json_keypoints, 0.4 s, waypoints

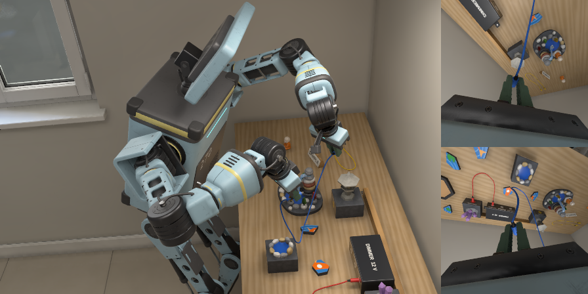R 442 -186 355, 24 31 -92, -78 62 0, 11. L 511 43 355, 15 35 -92, -91 41 1, 11. Base. Camera 760 -1280 1398, -35 72 -60, 92 37 -10
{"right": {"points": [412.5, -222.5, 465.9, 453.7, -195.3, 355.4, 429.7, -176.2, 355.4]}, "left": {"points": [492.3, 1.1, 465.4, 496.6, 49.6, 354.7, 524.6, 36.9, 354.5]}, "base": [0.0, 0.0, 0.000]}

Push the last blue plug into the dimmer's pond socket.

{"right": {"points": [413.9, -222.3, 466.1, 450.7, -191.9, 355.5, 435.1, -179.5, 355.5]}, "left": {"points": [493.0, 1.5, 465.1, 502.3, 47.6, 354.2, 520.5, 39.3, 354.1]}, "base": [-8.0, 1.0, -0.162]}
